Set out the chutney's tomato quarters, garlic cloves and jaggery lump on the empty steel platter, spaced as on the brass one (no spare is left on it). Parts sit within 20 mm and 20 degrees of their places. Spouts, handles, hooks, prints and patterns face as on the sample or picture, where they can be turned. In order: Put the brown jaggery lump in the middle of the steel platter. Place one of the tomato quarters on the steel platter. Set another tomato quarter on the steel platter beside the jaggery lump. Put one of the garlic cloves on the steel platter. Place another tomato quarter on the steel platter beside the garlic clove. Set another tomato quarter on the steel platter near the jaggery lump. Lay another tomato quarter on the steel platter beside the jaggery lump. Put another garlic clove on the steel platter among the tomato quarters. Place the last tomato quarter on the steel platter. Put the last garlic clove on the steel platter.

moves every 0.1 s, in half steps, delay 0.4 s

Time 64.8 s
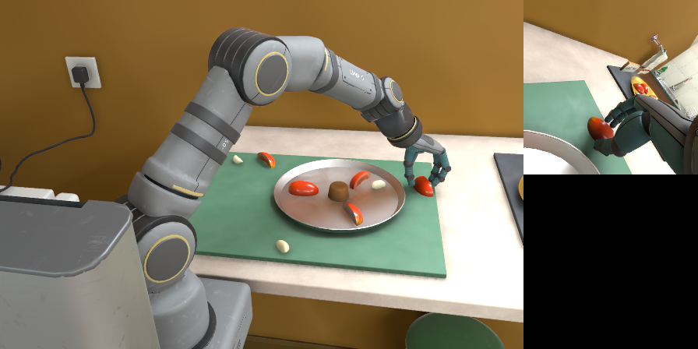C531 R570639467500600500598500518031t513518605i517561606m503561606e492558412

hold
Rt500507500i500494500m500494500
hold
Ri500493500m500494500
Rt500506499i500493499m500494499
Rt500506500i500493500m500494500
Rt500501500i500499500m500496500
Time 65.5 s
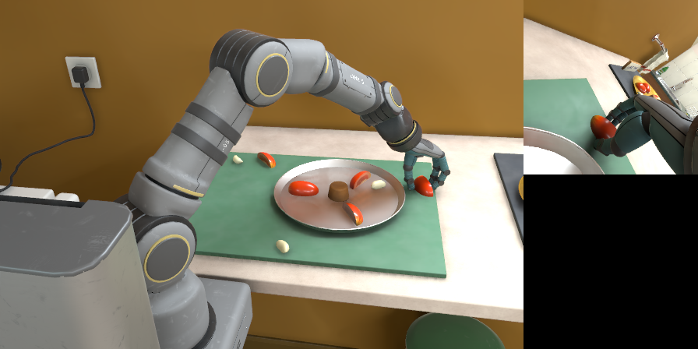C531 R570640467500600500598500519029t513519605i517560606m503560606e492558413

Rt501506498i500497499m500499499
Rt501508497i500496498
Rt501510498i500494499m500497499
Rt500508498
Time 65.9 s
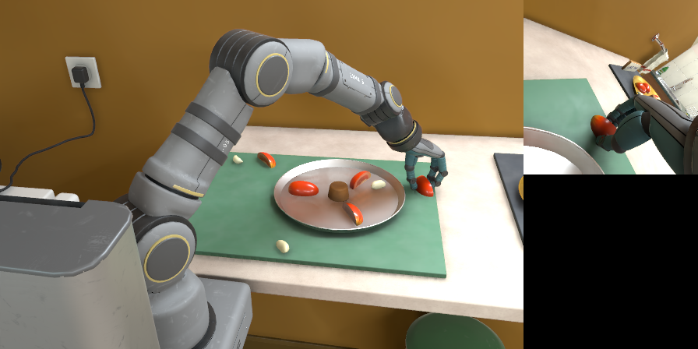C531 R570640467500600500598500519017t513524605i517553606m503553606e492558413

Ri500494498m500496499
hold
hold
hold
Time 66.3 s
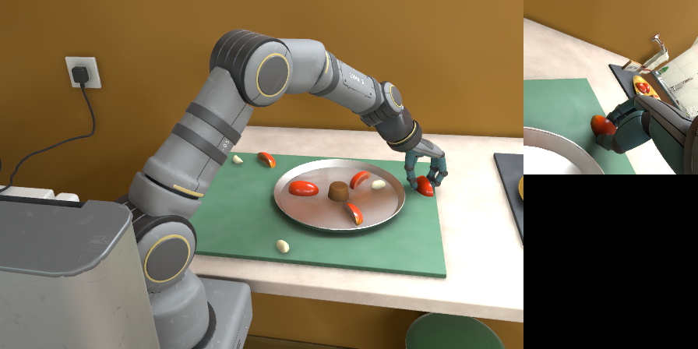C531 R570640467500600500598500519015t513525605i518552606m503553605e492558413

R500486500
R499470502
R486450504
R469442508500498500500
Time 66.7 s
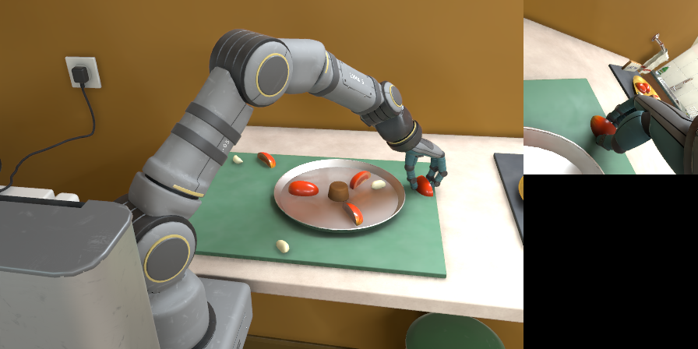C531 R570640467500600500598500519015t513524605i518551605m503552606e492558413

R436446516500496500500
R407456522500492500500
R383474528500490500500
R373486530500488500500
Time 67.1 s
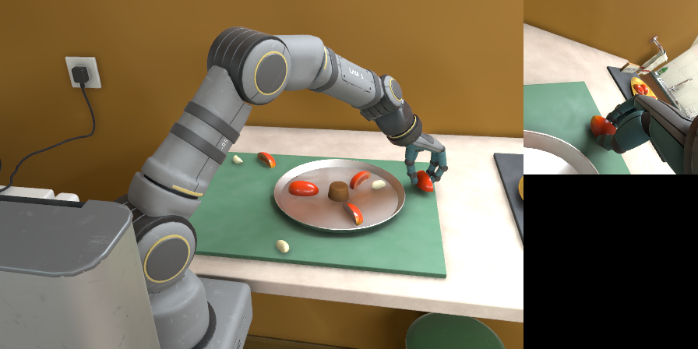C531 R569636468500600500598500519015t512524605i518551605m503552606e491557412

R372498532499488502500
R375506532499488502500
R386516528499490502500
R401526523500492500500
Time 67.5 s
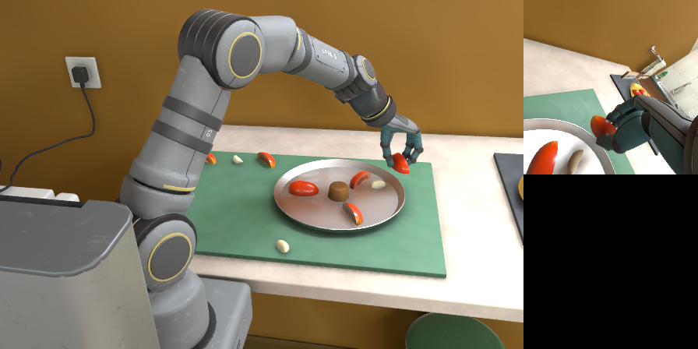C531 R555628471501600500597499523015t512524605i518551605m503552606e482549409

R430538516
R457548510
R482548506500498503500
R493538502
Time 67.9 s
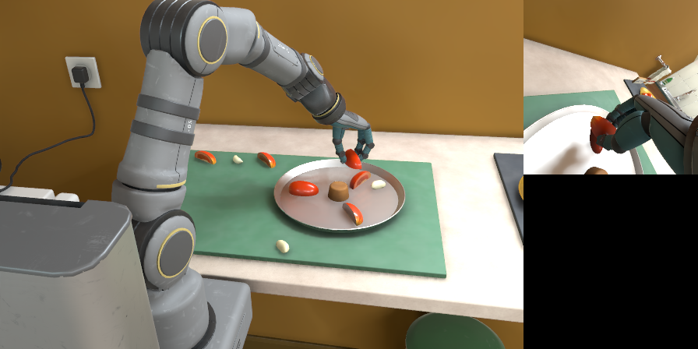C531 R533628476501600500596499529015t512524605i518551605m503552606e472545407

R499522502
R500510500
hold
hold
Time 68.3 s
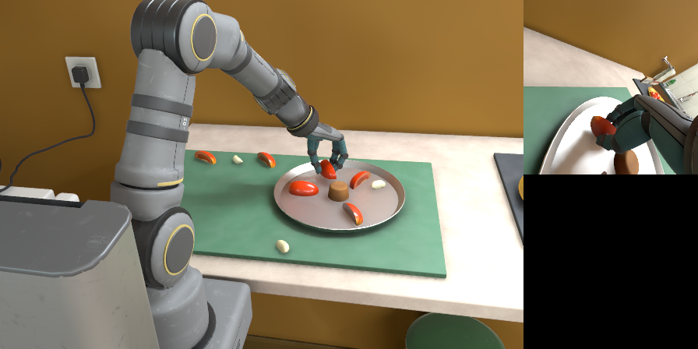C531 R523636479501600500595499531015t512524605i518551605m503552606e469545409

hold
hold
hold
R503498500
hold
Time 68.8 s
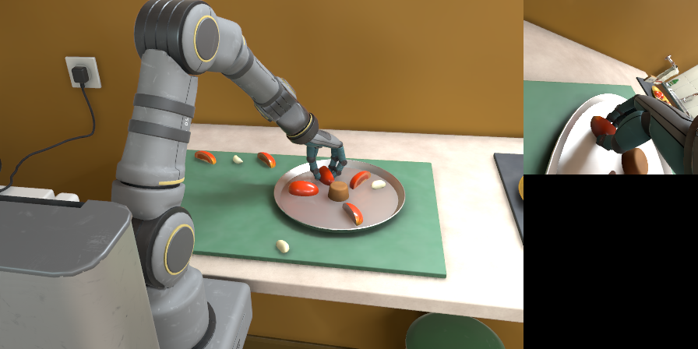C531 R523639479500600500595500532015t512524605i518551605m503552606e470546411

hold
R502500501
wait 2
Rt501504499i500498499m500499499
R500502500t500501500i500499500m500499500
Rt500499500i500501500m500501500
Rt500498500i500502500m500502500
Rt500498500i500502500m500503500
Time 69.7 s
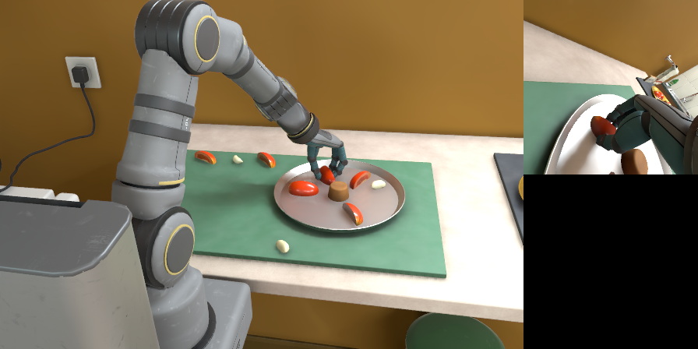C531 R523639479500600500595500532015t512524605i518551605m503552605e470546411

R500498500t500497500i500503500m500503500
R500488500t500493500i500509500m500509500
R500474500t500488500i500514500m500513500
R495460506t500491500
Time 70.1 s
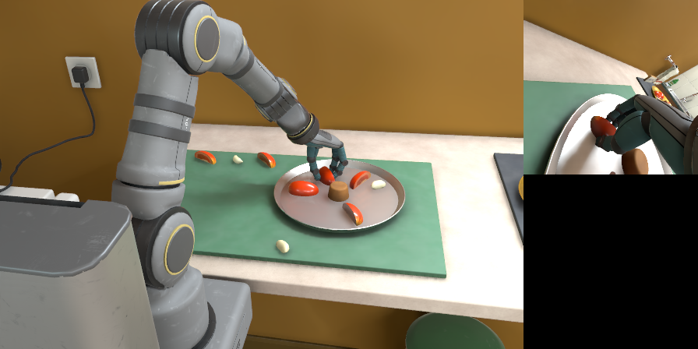C531 R523639479500600500595500532019t513522605i518553605m503553605e470546411

R485452514
R464454530500494500500
R441460547500490500500
R422474562500484500500e491504508
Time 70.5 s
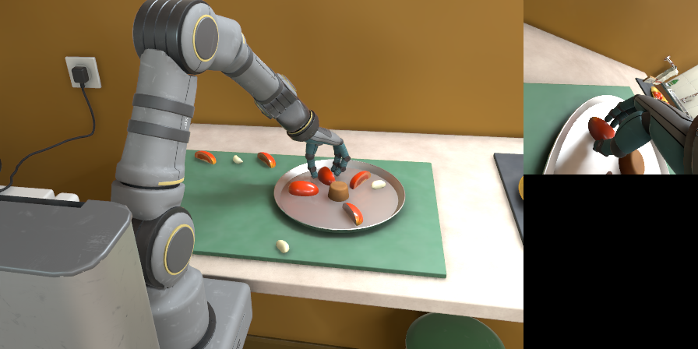C531 R523636479500600500595500532037t512514605i518564606m503564606e470546410

R413486570500480500500
R414496569500480500500
R421502564500480500500
R432504555500486500500
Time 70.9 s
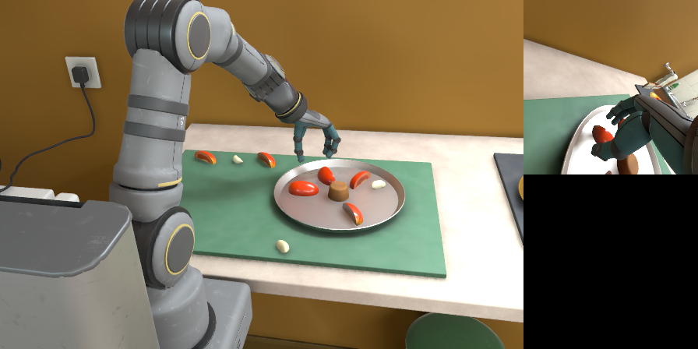C531 R516629484500600500593500536045t512511605i518568605m503568606e468544408

R445506545500490500500
R458506533500494500500
R473504522
R485502514
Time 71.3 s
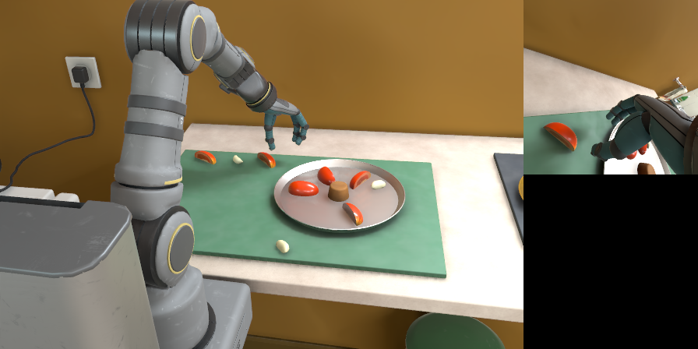C531 R501628496500600500589500546045t512511605i518568605m503568606e466546411

hold
hold
R501500498
hold
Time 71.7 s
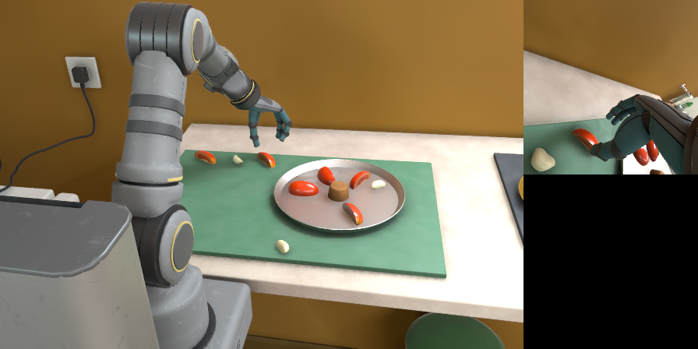C531 R494629502500600500587500550045t512511605i518568605m503568606e465548416

hold
R501518498500498500500t500504500i500497500m500497500
R503536497500494500500t500506500i500495500m500494500
R503550497i500495500
R503548497500496500500t500506500i500495500m500494500
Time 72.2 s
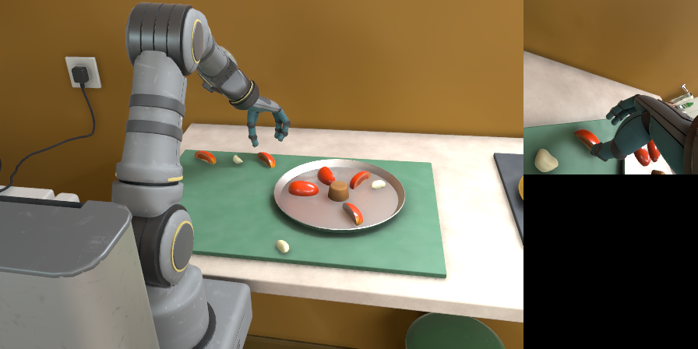C531 R493629502500600500587500550045t512511605i518568605m503568606e465548416

R501540498t500506500i500495500m500494500
R501530498i500495500m500494500
R503518500t500506500i500495500m500494500
Rt500506500i500495500m500494500
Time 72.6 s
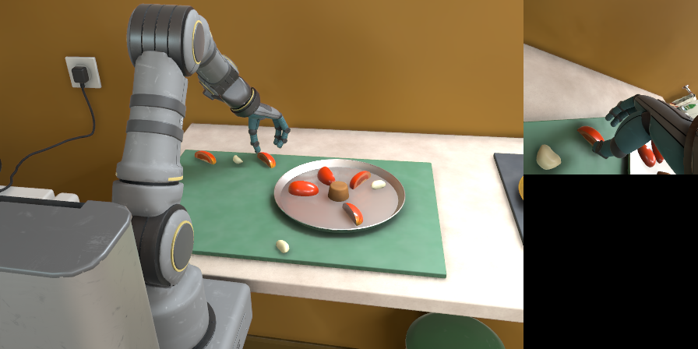C531 R494634502500600500586500552036t512515605i518564605m503563606e465549417

Rt500506500i500494500m500494500
Rt500508499i500494500m500494500
Rt500503499i500494500m500499499
Rt500505499i500499500m500498499
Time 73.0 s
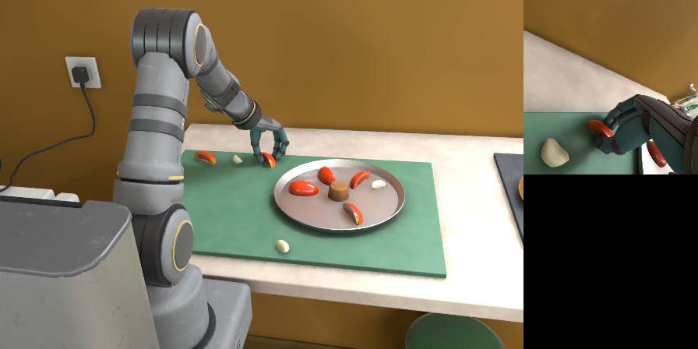C531 R494640501500600500585500552024t513521605i518558605m503556606e465551420

Rt501509498i499497499m501497499
Rt501510498m501496499
Ri500496499
R500498500
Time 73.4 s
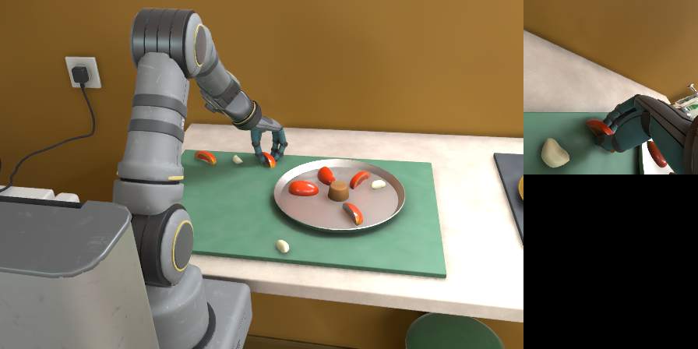C531 R494640502500600500585500552016t512523605i518553606m503552606e465551420

R500488500
R501472498
R506452490500504500500
R512442474500510500500
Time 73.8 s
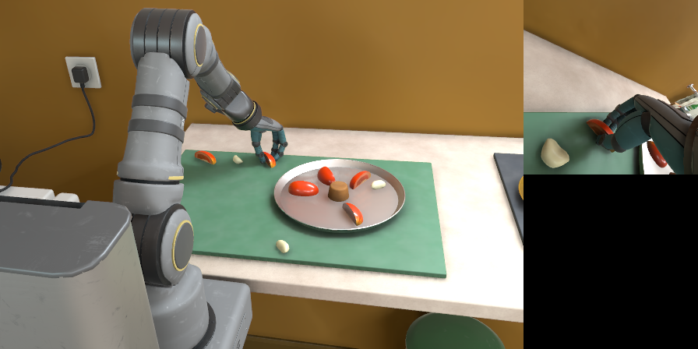C531 R494640502501600500585500552015t513525605i518553606m504552606e465551420

R523446449500530500500
R532458427500548500500
R538474414499564502500
R540484408499570502500
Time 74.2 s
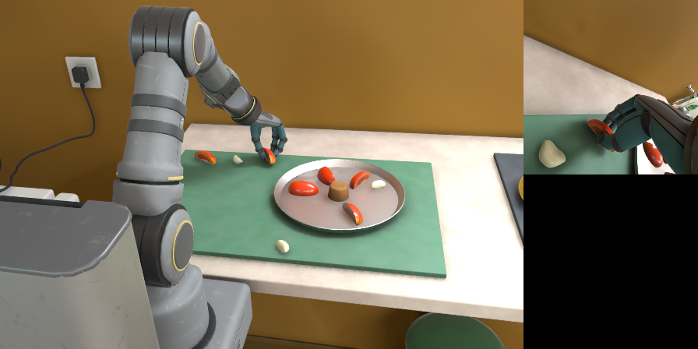C531 R494636501500600500585500552014t513525605i518552606m504552606e465550418

R543494408500572500500
R541498406500572500500
R541500406498572499500
R541500406497572500500
